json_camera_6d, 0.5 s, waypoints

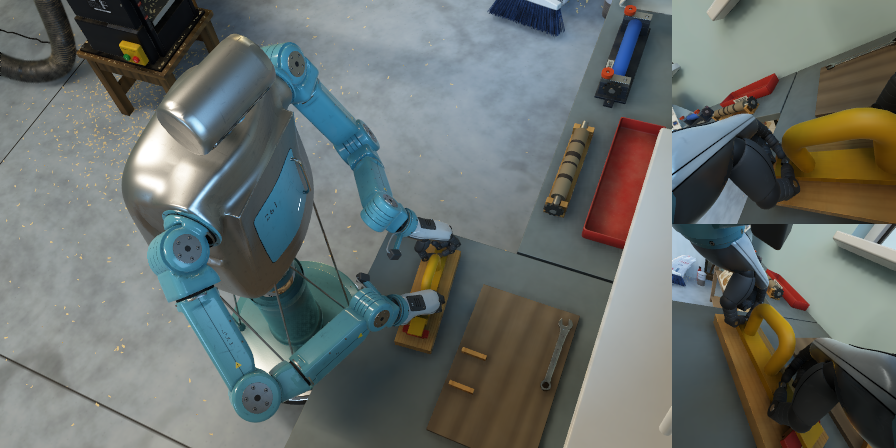R 197 196 1552, 16 35 92, 96 -29 -5, 3, tips 18 34 107, 18 60 108, 6 43 74. L 244 77 1615, 23 64 74, -95 30 4, 3, tips 17 -34 107, 18 -59 108, 7 -43 74. Base. Camera 1473, -16 -51 -84
{"right": {"position": [0.197, 0.196, 1.552], "rotation": [-0.248, -0.891, 0.380, 0.956, -0.289, -0.054], "gripper": 0.003, "thumb": [0.018, 0.034, 0.107], "index": [0.018, 0.060, 0.108], "middle": [0.006, 0.043, 0.074]}, "left": {"position": [0.244, 0.077, 1.615], "rotation": [0.196, 0.710, -0.676, -0.953, 0.300, 0.039], "gripper": 0.003, "thumb": [0.017, -0.034, 0.107], "index": [0.018, -0.059, 0.108], "middle": [0.007, -0.043, 0.074]}, "base": [0.000, 0.000, 0.000]}

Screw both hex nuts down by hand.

{"right": {"position": [0.197, 0.196, 1.553], "rotation": [0.173, -0.930, 0.326, 0.959, 0.083, -0.272], "gripper": 0.000, "thumb": [0.019, 0.036, 0.104], "index": [0.020, 0.054, 0.105], "middle": [0.006, 0.043, 0.071]}, "left": {"position": [0.245, 0.077, 1.615], "rotation": [-0.229, 0.753, -0.617, -0.961, -0.071, 0.269], "gripper": 0.000, "thumb": [0.018, -0.037, 0.105], "index": [0.019, -0.054, 0.106], "middle": [0.007, -0.043, 0.071]}, "base": [0.000, 0.000, 0.001]}
